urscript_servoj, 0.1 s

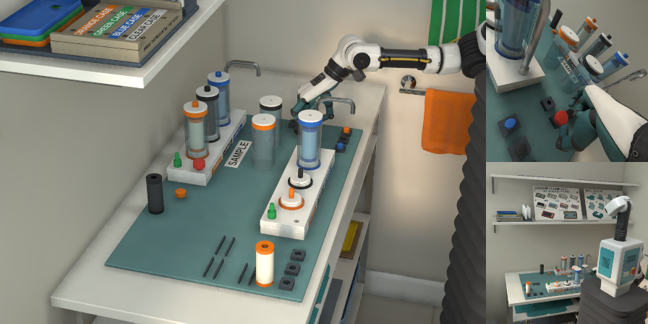R joints 2 33 94 39 -57 -10, 460 -395 871, 2 0 -100, 98 18 2, 25, tips 16 19 106, 17 74 108, 7 44 74, -10 41 66, -21 39 60. Torso joints 456. Base. Camera 735 1498 1889, -4 -86 -51, -100 5 -1
servoj([0.0290, 0.5703, 1.6405, 0.6758, -0.9975, -0.1709])
rq_move(188)
set_thumb([0.016, 0.019, 0.106])
set_index([0.017, 0.074, 0.108])
set_middle([0.007, 0.044, 0.074])
set_ring([-0.010, 0.041, 0.066])
set_little([-0.021, 0.039, 0.060])
set_torso([0.456])
set_base([0.000, 0.000, 0.0000])

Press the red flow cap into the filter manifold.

servoj([0.0318, 0.5654, 1.6330, 0.6742, -0.9948, -0.1773])
set_ring([-0.010, 0.041, 0.065])
set_little([-0.021, 0.039, 0.059])
set_base([0.000, 0.000, 0.0001])
